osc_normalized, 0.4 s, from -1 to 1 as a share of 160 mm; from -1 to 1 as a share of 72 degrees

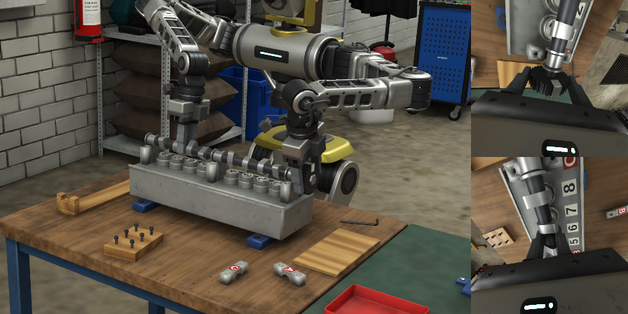R 450 14 156, 12 1 -99, -98 -13 -12, 22. L 406 355 158, -31 -5 -95, -94 -12 31, 72. Base. Camera 1742 1293 738, -72 -62 -31, -66 75 4

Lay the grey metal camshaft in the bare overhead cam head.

[-0.002, 0.002, -0.093, 0.000, 0.000, 0.000, 1.00, -0.002, 0.002, -0.094, 0.000, 0.000, 0.000, -0.11, 0.000, 0.000, 0.000]
